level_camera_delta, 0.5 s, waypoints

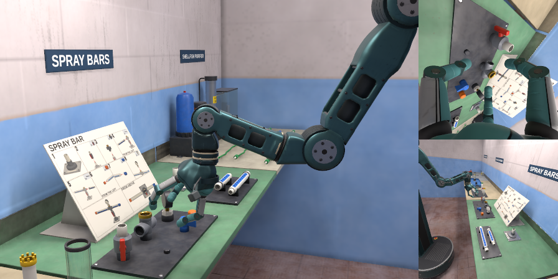R -101 368 989, -60 76 25, -65 -65 40, 71, tips 0 -44 152, 38 22 152, -38 22 152. Base. Camera 504, 0 20 98, 100 1 0

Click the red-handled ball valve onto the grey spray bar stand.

R468490453509475499501t500500500i501500501m500500501
